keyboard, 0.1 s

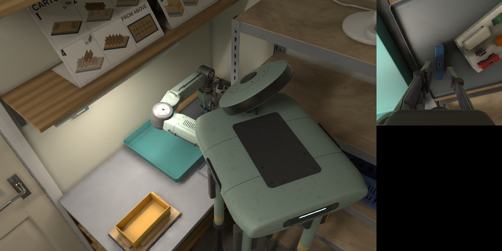R 5 1220 1310, 0 100 0, 86 0 51, 34. Base. Camera 1300, -6 71 70, 100 9 0

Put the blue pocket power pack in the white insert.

> f6
